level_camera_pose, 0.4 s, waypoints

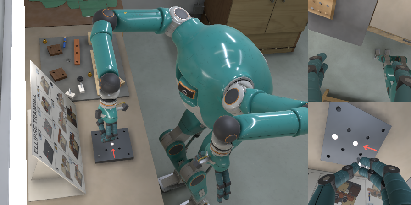R -63 1263 987, -4 97 -23, 59 -17 -79, 0, tips 0 -9 145, 12 9 147, -12 5 145. L 274 1102 729, 0 100 0, -46 0 89, 126, tips 0 75 145, 12 -74 147, -12 -74 147. Base. Camera 1339, 7 73 68, 100 -9 0
R484816497496597477559483421000t500500500i500500500m500500500 L568775432500600500454500589126t500500500i500500500m500500500 B500500500

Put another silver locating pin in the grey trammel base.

R485822493496597476559483421000t500504499i500496499 B500499500
